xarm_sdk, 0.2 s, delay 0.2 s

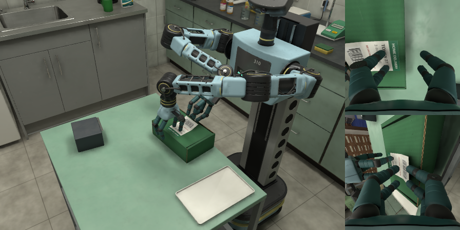R 409 -9 112, 75 4 -66, -66 -3 -75, 12, tips 19 -14 131, 19 15 131, -19 16 131, -19 -14 131. L 533 -4 91, -2 -1 -100, 100 6 -2, 70, tips 19 43 131, 19 -43 131, -19 -38 131, -19 43 131. Base. Camera 1004 769 850, -43 -68 -60, -84 54 0
right.set_servo_cartesian([408.9, -9.3, 111.9, -131.5, 0.2, -87.1])
right.set_gripper_position(94)
right.move_thumb(18.7, -13.6, 131.4)
right.move_index(18.6, 15.0, 130.7)
right.move_middle(-18.6, 15.6, 130.9)
right.move_ring(-18.6, -13.8, 130.8)
left.set_servo_cartesian([532.6, -4.4, 91.0, -179.1, 0.3, 93.2])
left.set_gripper_position(529)
left.move_thumb(18.6, 43.1, 131.0)
left.move_index(18.6, -42.6, 131.4)
left.move_middle(-18.6, -38.2, 131.2)
left.move_ring(-18.6, 43.0, 131.1)
base.move(0.0, 0.0, 0.0)

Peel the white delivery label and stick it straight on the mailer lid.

right.set_servo_cartesian([406.7, -9.3, 112.7, -131.8, 0.3, -86.9])
right.set_gripper_position(87)
right.move_thumb(18.7, -13.5, 131.4)
right.move_index(18.6, 14.0, 130.5)
right.move_middle(-18.6, 13.5, 130.5)
right.move_ring(-18.6, -13.9, 130.7)
left.set_servo_cartesian([535.9, -3.7, 80.1, -181.6, 0.1, 93.3])
left.set_gripper_position(405)
left.move_thumb(18.6, 42.7, 131.0)
left.move_index(18.6, -29.5, 131.5)
left.move_middle(-18.6, -35.0, 132.2)
left.move_ring(-18.6, 43.4, 130.8)
base.move(-0.1, 0.0, 0.0)
